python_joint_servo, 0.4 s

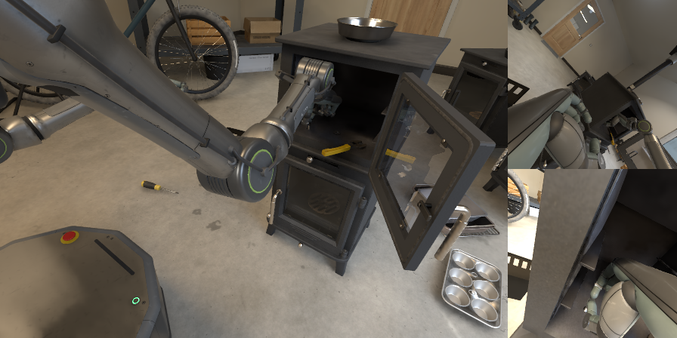R joints 33 14 76 18 -60 10, 813 -266 532, 17 17 -97, 99 -3 17, 1, tips 21 41 128, 22 67 131, 8 54 75, -12 51 67, -26 49 61. L joints 5 4 96 86 -52 14, 580 72 602, 0 -100 0, -100 0 1, 19, tips 20 -30 128, 20 -82 130, 7 -51 88, -12 -48 78, -26 -47 71. Torso joints 461. Camera 55 -580 921, 66 46 -59, 59 -81 3
right.servo_j([0.578, 0.249, 1.324, 0.313, -1.050, 0.180])
right.gripper.move(0.001)
right.move_thumb(0.021, 0.041, 0.128)
right.move_index(0.022, 0.067, 0.131)
right.move_middle(0.008, 0.054, 0.075)
right.move_ring(-0.012, 0.051, 0.067)
right.move_little(-0.026, 0.049, 0.061)
left.servo_j([0.082, 0.075, 1.681, 1.495, -0.906, 0.243])
left.gripper.move(0.019)
left.move_thumb(0.020, -0.030, 0.128)
left.move_index(0.020, -0.082, 0.130)
left.move_middle(0.007, -0.051, 0.088)
left.move_ring(-0.012, -0.048, 0.078)
left.move_little(-0.026, -0.047, 0.071)
torso.move(0.461)

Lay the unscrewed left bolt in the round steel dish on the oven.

right.servo_j([0.533, 0.267, 1.464, 0.322, -1.135, 0.211])
right.move_thumb(0.022, 0.053, 0.122)
right.move_index(0.024, 0.056, 0.124)
right.move_ring(-0.013, 0.051, 0.066)
left.gripper.move(0.020)
left.move_index(0.020, -0.082, 0.129)
left.move_little(-0.026, -0.047, 0.070)
